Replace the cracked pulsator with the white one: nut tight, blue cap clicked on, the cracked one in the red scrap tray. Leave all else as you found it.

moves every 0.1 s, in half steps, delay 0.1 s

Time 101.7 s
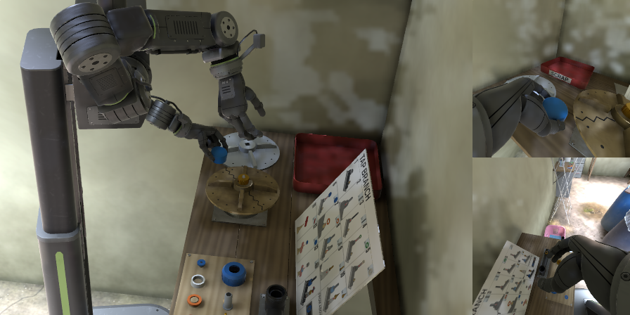C536 R524696544560577520480539410039t512513604i520566605m505566605r492534556l482532550e447637510 L505805661554567449432500427027t513487604i513434605m505462553r491464547l481465542e401753696

L491568510e498516465
L495550505e500514471
L497538503e503512476
L500532502t503468490i504536488
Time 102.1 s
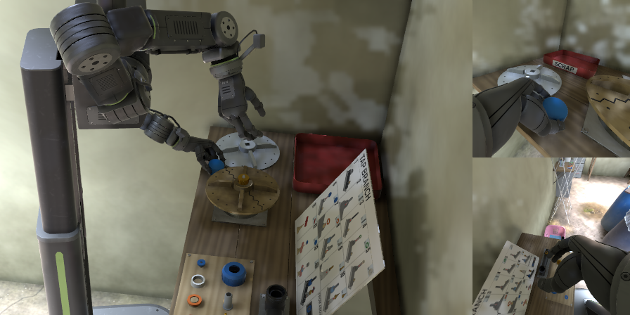C536 R524696544560577520480539410040t512513604i520566605m505566605r492534555l482532550e447637510 L504815662554567449432500427027t513487604i513434605m505462553r491464547l481465542e400756690

L500522500t501488498i501513498
Lt500501500i499499500
Li498498500
Lt499501500i499498500
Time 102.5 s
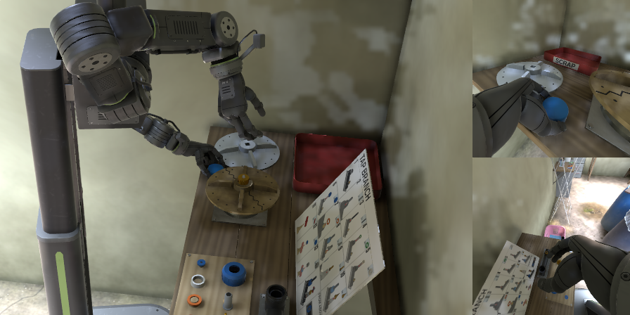C536 R524696544560577520480539410040t512513604i520566605m505566605r492534555l482532550e447637510 L504818662554567449432500427031t513490604i513432605m505462553r491464547l481465542e401757688

Lt500501500i500498500
Lt500505499i500495500m500500501r500501501l500500501
Lt499510499i499490500m500501505l501502502
Lt499507500i499492500m500500505r500501505l500501503
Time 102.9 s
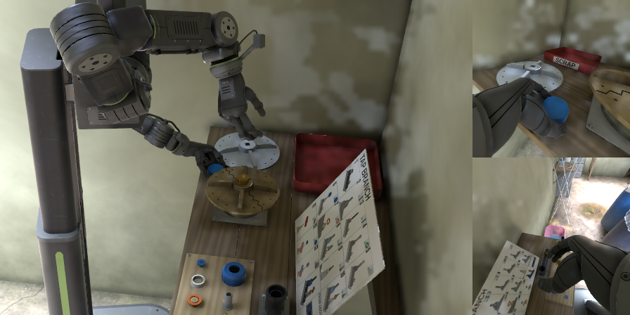C536 R524696544560577520480539410040t512513604i520566605m505566605r492534555l482532550e447637510 L504818662554567449432500427038t513495604i513426605m505462554r491465547l481465543e401757688

Lt500502500i500497500m500500505r500501504l501502505
L500496502t500500501m500500505
L497478503r501502503l500500503
L496456507500498500500m500501503l500500501
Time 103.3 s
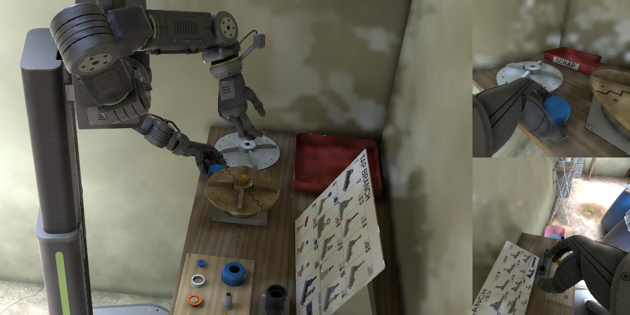C536 R524696544560577520480539410040t512513604i520566605m505566605r492534555l482532550e447637510 L504817662554567449432500427043t513498605i513423605m505463561r492466552l482467548e401757689

L498434516500492500500r500501502l500500501
L506422528500484500500r500499502l501500502e491476539
L520418546499474498500
L532420559499464498500
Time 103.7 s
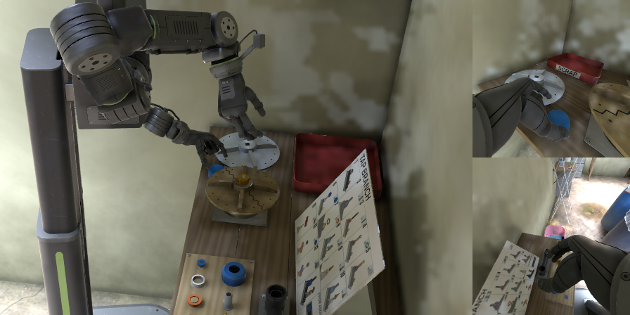C536 R524696544560577520480539410040t512513604i520566605m505566605r492534555l482532550e448637510 L505806666558567453437500422042t513498605i513423605m505464562r492467555l482467550e399753695

L540422569499458496500
L541424571499456496500
L540426569499456496500e522520487
L539430564499458498500
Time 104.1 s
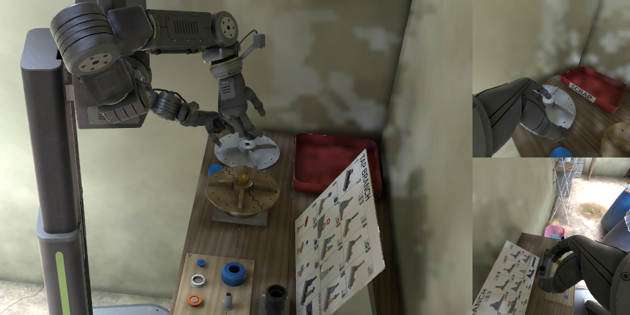C536 R524696544560577520480539410040t512513604i520566605m505566605r492534555l482532550e448637510 L512793678568566468458500409042t513498605i513423605m505464562r492466555l482467550e401755694

L533442555499466498500
L525456543500474498500
L515474526500484498500
hold
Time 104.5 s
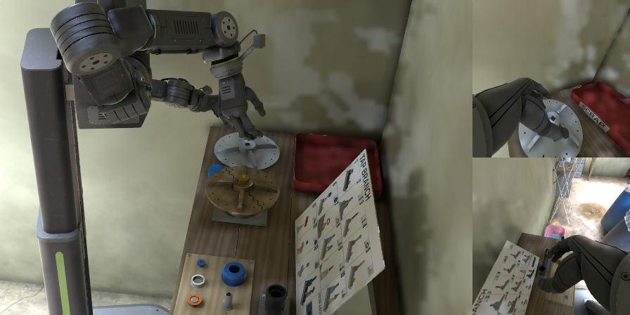C536 R524696544560577520480539410040t512513604i520566605m505566605r492534555l482532550e448637510 L517785686573565479473500404042t513498605i513423605m505464562r492466555l482467550e406758692

hold
hold
hold
hold
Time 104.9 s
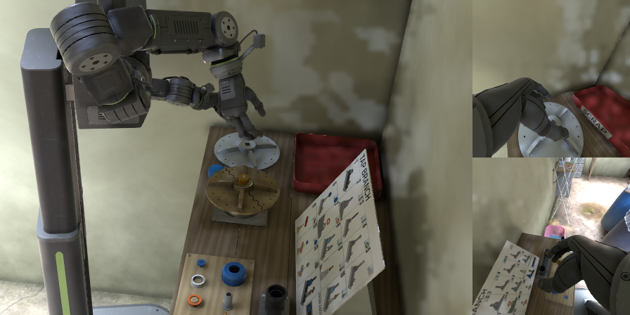C536 R524696544560577520480539410040t512513604i520566605m505566605r492534555l482532550e448637510 L517784687574564480474500403042t513498605i513423605m505464562r492466555l482467550e406758692

hold
L500500500
L500500498
hold
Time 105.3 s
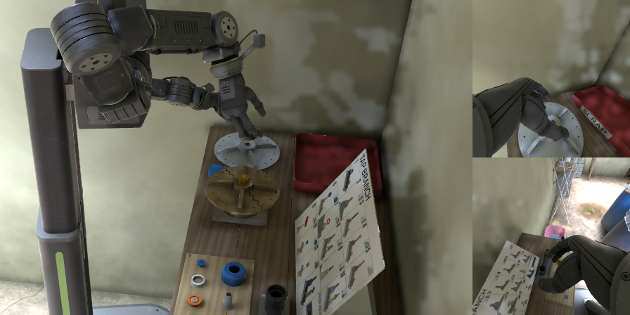C536 R524696544560577520480539410040t512513604i520566605m505566605r492534555l482532550e448637510 L517784687574564480474500403042t513498605i513423605m505464562r492466555l482467550e406758692

L500500500
hold
hold
R498500501502500500500
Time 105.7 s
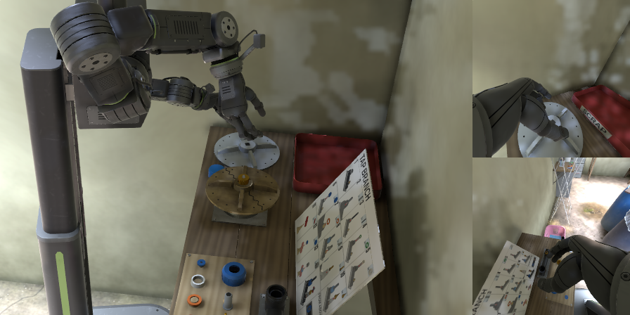C536 R524696544560577520480539410040t512513604i520566605m505566605r492534555l482532550e448637510 L517784686574564480474500403042t513498605i513423605m505464562r492466555l482467550e406759691

R500506502508504500500
R501516502523508499500e498516483
R504530507541516499500e499530469
R507544512562524500500e498546456
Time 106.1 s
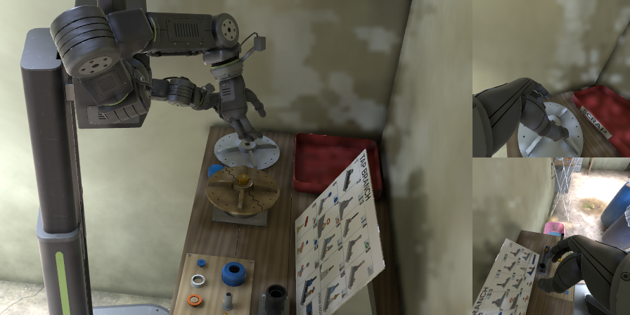C536 R525698545561575526476549416040t512513604i520566605m505566605r492534555l482532550e447639508 L517784687574564480474500403042t513498605i513423605m505464562r492466555l482467550e406758691

R511556523582534500500e501564443
R517564535600542505500e505580433
R520566548617552509500e510596430
R526564564629560518500e519612426
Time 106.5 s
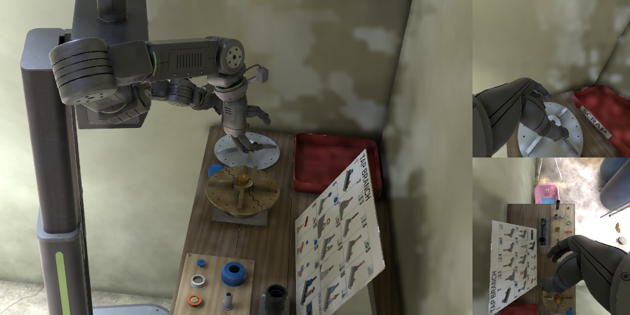C536 R527708551568556546461582458040t512513604i520566605m505566605r492534555l482532550e448651498 L517784686574564480474500403042t513498605i513423605m505464562r492466555l482467550e406759692

R531560577638566526500e530626431
R536558586643570539500e545638439
R538558593642574553500e557644449
R539560599638574567500e570642465
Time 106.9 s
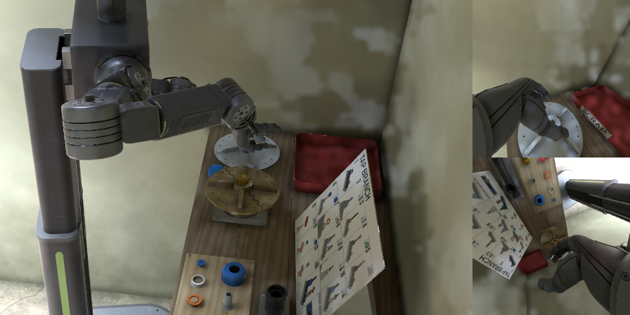C536 R534717564581530551446572544040t512513604i520566605m505566605r492534555l482532550e455672487 L517784686574564480474500403042t513498605i513423605m505464562r492466555l482467550e406758692

R535568605631570580500e586640483
R528578609619566591500e595630497
R518590611605560598500e600624511
R503600610585556602500e605608526
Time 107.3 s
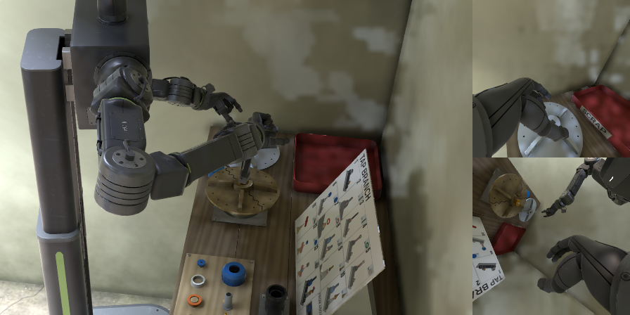C536 R539729580583537541457496590040t512513604i520566605m505566605r492534555l482532550e469694486 L517784686574565481474500403042t513498605i513423605m505464562r492466555l482467550e406759691

R488610604567550602500e603590536
R474614595550542596500e601568544
R460612583535536588500e594552548
R454606567521532577500e581542548
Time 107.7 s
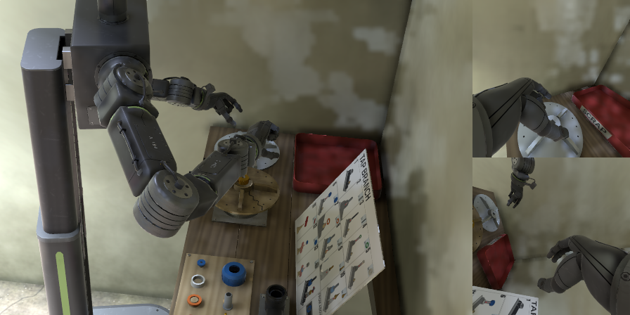C536 R536748596565566539498451587040t512513604i520566605m505566605r492534555l482532550e486708492 L518785686574565481474500403042t513498605i513423605m505464562r492466555l482467550e406759691

R451594550510526564500e570530545
R455580535502520552500e557518538
R462560522499516539500e544510531
R473540512498510526500e528506521
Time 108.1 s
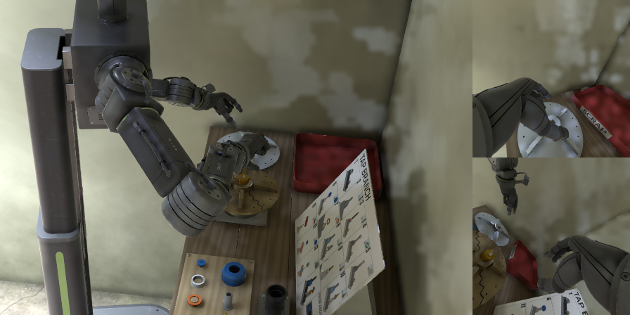C536 R529763603545582535525451583040t512513604i520566605m505566605r492534555l482532550e496712499 L518785687574564480474500403042t513498605i513423605m505464562r492466555l482467550e406759691

R482522506497506514500e518502512
hold
R496502501
hold
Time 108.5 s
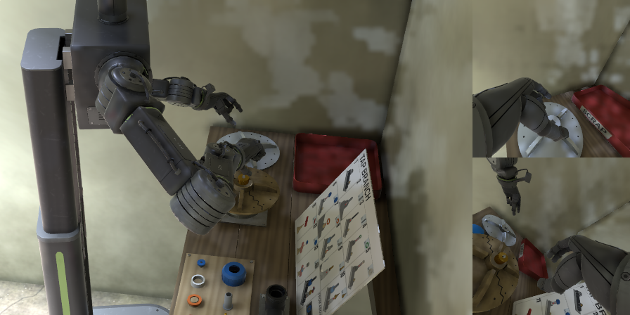C536 R527766604541585533531453583040t512513604i520566605m505566605r492534555l482532550e498712500 L518785687574564480474500403042t513498605i513423605m505464562r492466555l482467550e406759692

hold
L498500500
hold
R496498501
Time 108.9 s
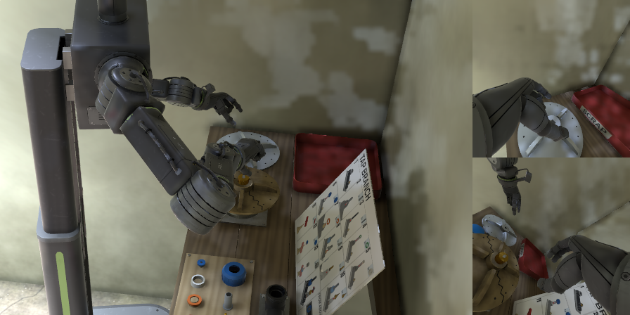C536 R527766604541585533531454583040t512513604i520566605m505566605r492534555l482532550e498712500 L518785686574564480474500403042t513498605i513423605m505464562r492466555l482467550e406759691

hold
hold
hold
hold
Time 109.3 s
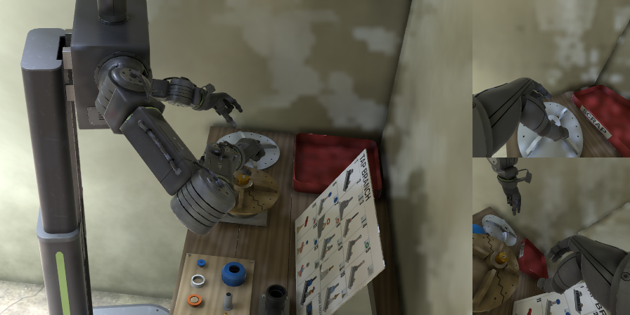C536 R527766604541585533530454583040t512513604i520566605m505566605r492534555l482532550e498712500 L518785686574564480474500403042t513498605i513423605m505464562r492466555l482467550e406759691

R497500503501502502500
R499504512504506511500
R501514529505512524500e536506531
R503526550507522539500e563508556
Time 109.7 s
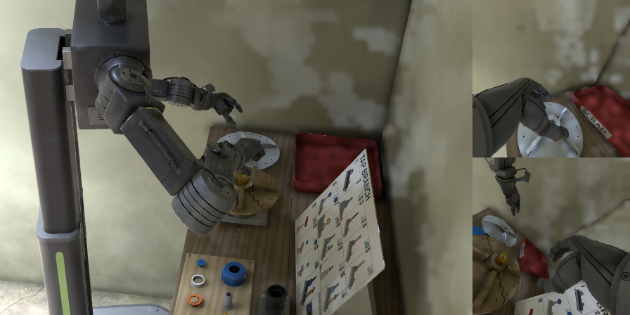C536 R527767606537587533535454581040t512513604i520566605m505566605r492534555l482532550e500713502 L518785686574564480474500403042t513498605i513423605m505464562r492466555l482467550e406759691

R501538568506532553500e587506586
R498548580502542562500e601500612
R491556582493550564500e608490638
R486558577484556562500e605476660
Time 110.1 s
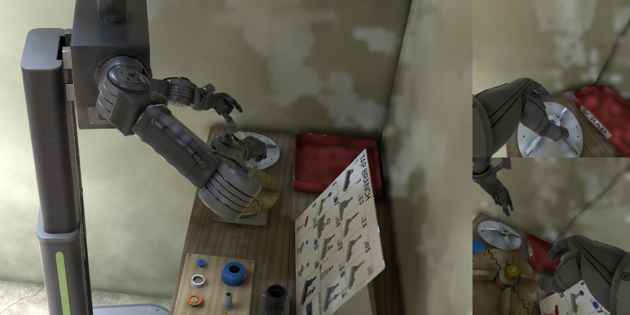C536 R526775618514594530564469570040t512513604i520566605m505566605r492534555l482532550e515714518 L518785686574565481474500403042t513498605i513423605m505464562r492466555l482467550e406759691

R483556566476560552500e592466671
R484548550471562538500e574454677
R488538532468562521500e553452672
R494526517467556509500e533450658
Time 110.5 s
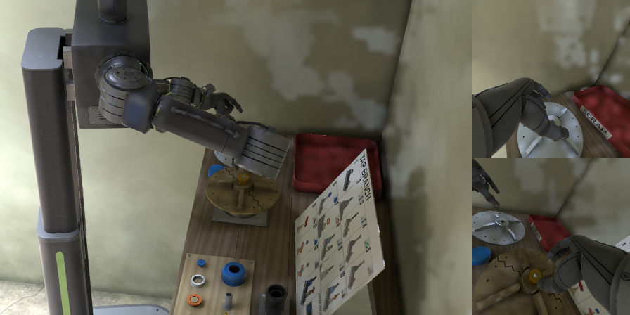C536 R523784627496599514589497545040t512513604i520566605m505566605r492534555l482532550e529708546 L518785687574564481475500403042t513498605i513423605m505464562r492466555l482467550e406759691

R498514508471548500500e518454634
R500506502479536495500e507464604
R500500498485522494500
R499498498493510496500
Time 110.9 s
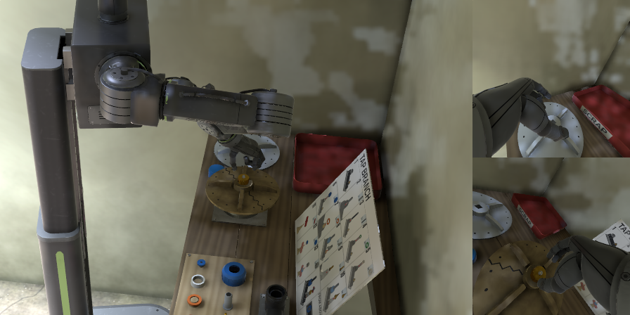C536 R524786627499600501597501523040t512513604i520566605m505566605r492534555l482532550e531702564 L518785687574564480474500403042t513498605i513423605m505464562r492466555l482467550e406759691

hold
hold
R499500498
hold
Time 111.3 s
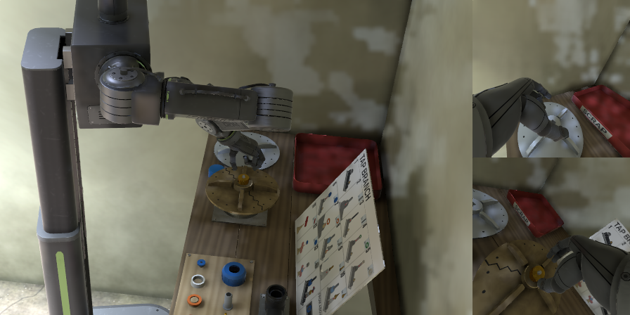C536 R524786627500600500598500522040t512513604i520566605m505566605r492534555l482532550e531701566 L518785687574564480474500403042t513498605i513423605m505464562r492466555l482467550e406759691

hold
hold
hold
R499500496
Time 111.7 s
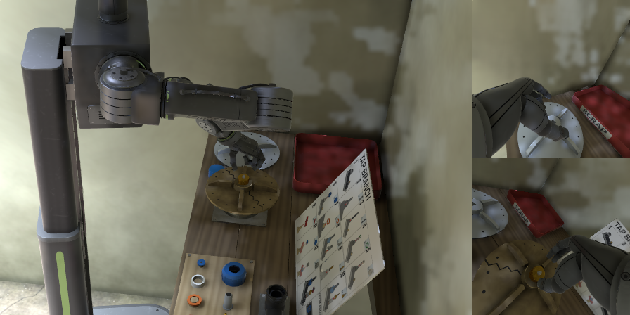C536 R524786627500600500598500522040t512513604i520566605m505566605r492534555l482532550e531701566 L518785687574564480474500403042t513498605i513423605m505464562r492466555l482467550e406759691

hold
hold
hold
R496520499t500501500i500499500m500499500
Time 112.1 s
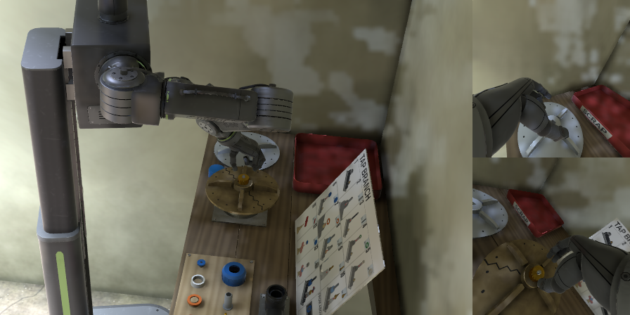C536 R524786627500600500598500522040t512513604i520566605m505566605r492534555l482532550e531701565 L518785687574564480474500403042t513498605i513423605m505464562r492466555l482467550e406759691

R496540501t500507500i500494500m500494500e494530515
R496554501500500498500t500512500i500488500m500489500e494538517
R498550501500498498500t500511500i500489500m500489500
R499536498500486498500t500504500i500499500m500499500e496530491
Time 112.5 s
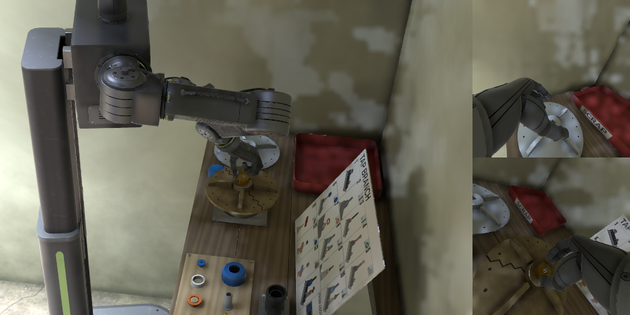C536 R524793627500600500598500522022t512522604i520556605m505556605r492534555l482532550e530706567 L518785687574564480474500403042t513498605i513423605m505464562r492466555l482467550e406759691

R499518498500466500500t501507498i500499499m500498499r500500499l501501499e498522465
R499510498500428500500t501510497r500500498l501501498e498520421
R500502498500392500500t501511497i499495499m500494498r500500497e497504399
R501500496502366500500t500511497i499495499l500500498
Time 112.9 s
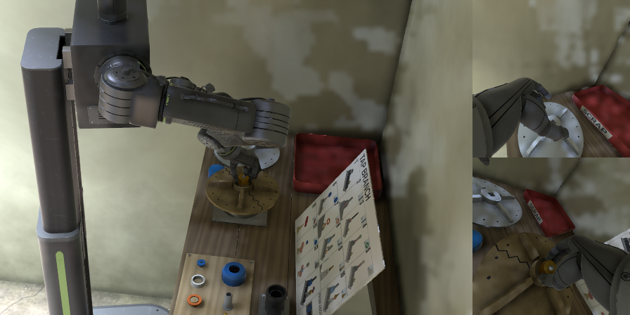C536 R523796627500600499585501552022t514522604i520556605m505557605r492534553l482533548e530709558 L517785687574564480474500403042t513498605i513423605m505464562r492466555l482467550e406759691

R503498497502356499500t499512497m500494498r500500498l500500498e505436452
R502498499502352499500t498514497i499495499m500494499r500500498
R502498500502352499500t497515496r500500498l500500498
R502498500502352500500t497517496i499495499m500494499r500500498
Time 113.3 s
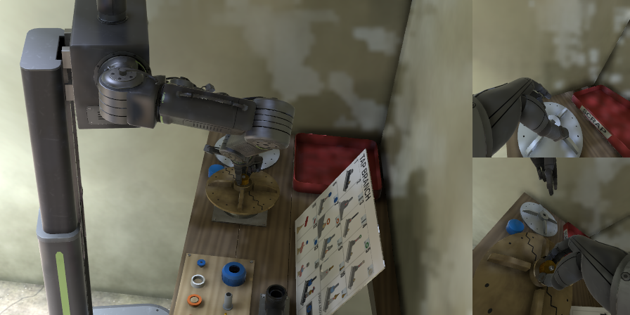C536 R523796627501600500520500598021t515521604i519554605m505556605r492534551l482533546e531698554 L517785686574564480474500403042t513498605i513423605m505464562r492466555l482467550e406758691

R504498501502352500500
R504496501500352500500t497519495i500495499m500494498r500501498l500501498e501486576
R504498501500362500500t497515496i500496499m500496498e498520555 Le500500500
R504500501498414500500t498505499i500499500m500499500r500500501l501500500e499534520
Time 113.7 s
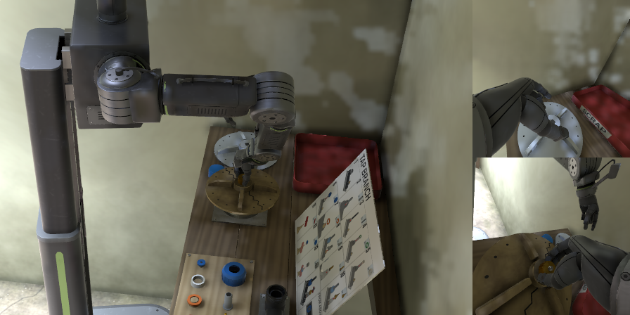C536 R523796627500600502442498581021t516520605i520554605m505555605r492534549l482534544e531694565 L518785686574564481474500403042t513498605i513423605m505464562r492466555l482467550e406758691

R504500501496478499500t499500500i499501500m500501500r500499501l500500501e501528488
R501500502498552500500t499498500i499501500m500501500
R500500502500602500500t498498500i499501500m500502500l500500501
R498498500500632500500t498498500i500502500m500503500
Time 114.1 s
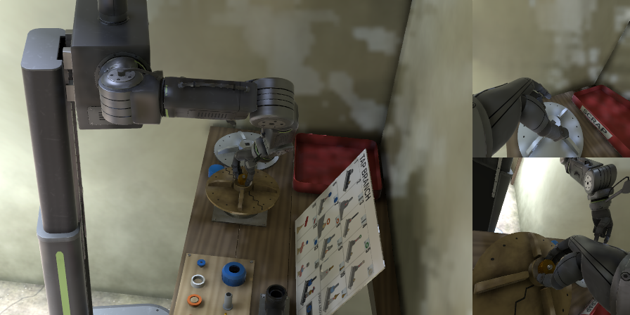C536 R524796628500600500449500586026t516518605i519556605m505557605r492533550l482534545e531696562 L518785687574564480474500403042t513498605i513423605m505464562r492466555l482467550e406759692

R499498498502642500500t499498500i500503500m500504500
R499496498502646500500e499512477
R499498498500648498500e495566450
R497500495498646500500t501500499e484622435
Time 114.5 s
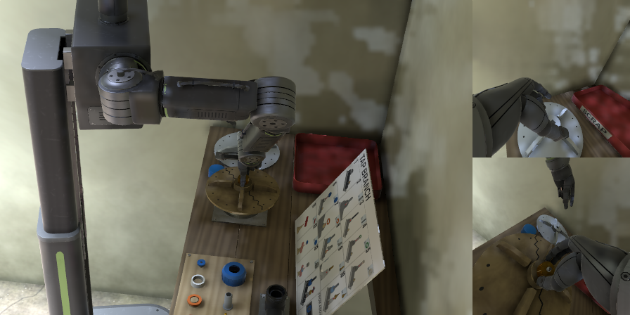C536 R524795629500600502528498596034t514513605i519559605m505560605r492533550l482534546e531696557 L517785687574564480474500403042t513498605i513423605m505464562r492466555l482467550e406759691

R496502489496646501500t499504499i501497500m500497500r500500506l500499505
R497502487496646501500t498503499i501495500m500495500
R496500491498638501500t498501500i500495500e483586547
R495498497498586500500i500496500m500495500e494536552
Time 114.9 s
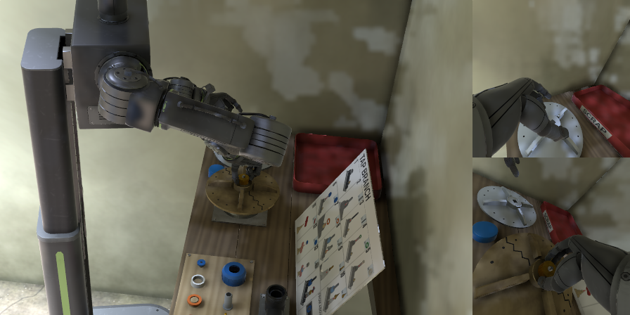C536 R524796627499600500589500545028t513516604i520556605m505557605r492533555l482533550e528716554 L518785686574565480474500403042t513498605i513423605m505464562r492466555l482467550e406759691

R496498501499520498500t500502500i499499500m500499500
R498498500500448498500t500509499i499496499m500497499r500501498l500500499
R499498498500398500500t501515497i499494498m500494497r500500497l501500498
R499498498502368500500t501517496i499492497m500492497e512422456
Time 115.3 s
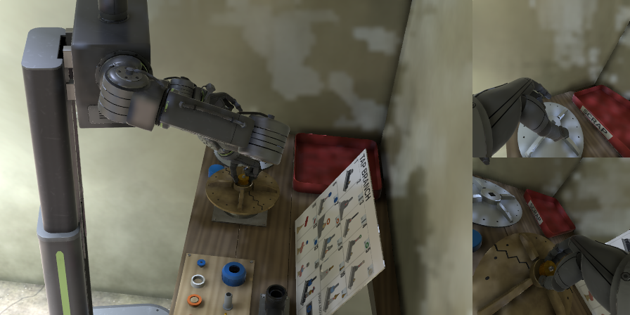C536 R524796627500600500585500552023t514519604i520554605m505556605r492534554l482533550e529713555 L518785687574564480474500403042t513498605i513423605m505464562r492466555l482467550e406759691

R499498498502356500500t500515496r500500498l501500498
R499496498502352500500t499516496i499491497m500491497r500500498l501500498e513402507
R499496498502352500500i499491498r500500498
R500496498500352500500r500500498l500500498
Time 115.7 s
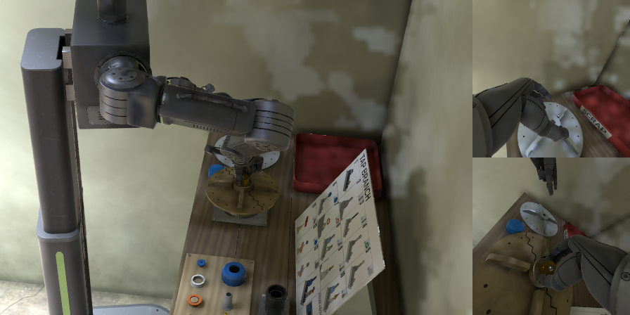C536 R523796627500600500520500598021t514520604i520553605m506554605r492534552l483533547e531699554 L517785686574564480474500403042t513498605i513423605m505464562r492466555l482467550e406759691

R500496498500352500500i499492498r500500498l500500498
R500496500500352500500e500484578
R502496499500362500500t499513497i499494498m499495498r500500499e498520553 Le500498500
R503498497498414500500t499505499i500498499m500499499e499530514
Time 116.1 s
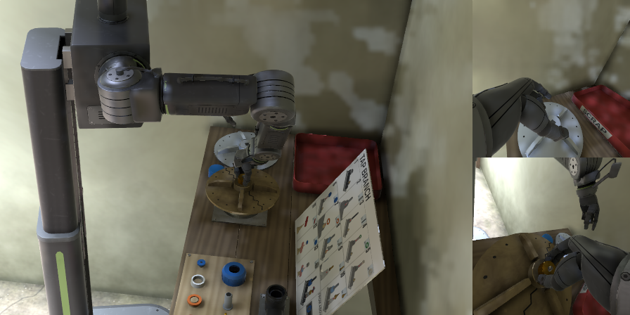C536 R523796628500600501442499581022t516518604i520552605m506553605r492533550l483533545e531694566 L518785686574564480474500403042t513498605i513423605m505464562r492466555l482467550e406758691

R505500497498478500500t499500500i500501500m500502500r500500501l500500501e500524482
R502498499498552500500i500501500m500501500
R502498500500602500500t498498500i499501500m500501500
R500498498500632500500t499498500i499502500m500502500
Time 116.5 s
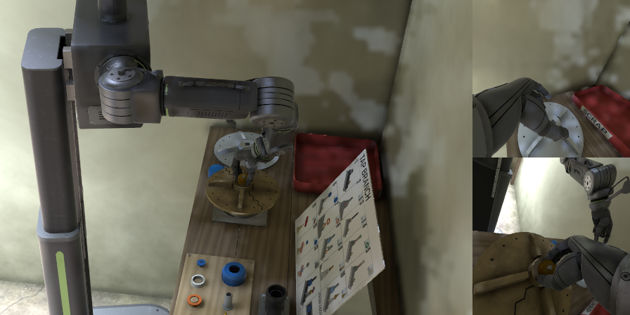C536 R524796628500600500449500586026t515517605i521555605m505556605r492533551l482533546e531695562 L517785687574564480474500403042t513498605i513423605m505464562r492466555l482467550e406759691

R499498498502642500500t500497500i499503500m500504500
R499498498502646499500t500497500i500502500e499518469
R497498497500646498500m500502500e495566450
R497500495498646500500e484622435
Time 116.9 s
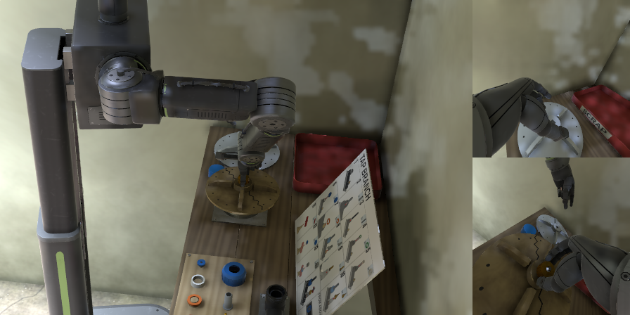C536 R524795628500600502528498596033t514513605i520558605m505559605r492533551l482533546e531696557 L518785687574564480474500403042t513498605i513423605m505464562r492466555l482467550e406759691

R496502491496646501500t499503500i500497500m500498500r499500505l500500504
R496502489498646501500t499502500i500495500m500496500
R496500491498636501500m500496500e481590547
R495500497498586500500m500496500r500501501e496532552
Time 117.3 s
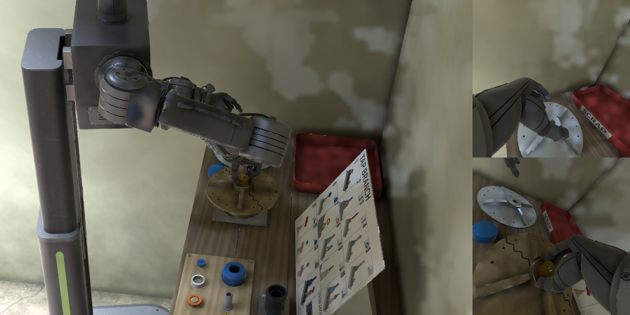C536 R524796627500600500589500545028t513515605i520555606m505556605r491533555l482533550e528717554 L518785686574565480474500403042t513498605i513423605m505464562r492466555l482467550e406759691

R496500499499522498500t500504500m500499500
R498500500500450498500t500510498i499495498m500497498r500501498l500500499
R499500498500398500500t501516496i498492497m500494497r500500497l500500498
R499498498502368500500t501517496i498491497m499493497l501500498e512420456
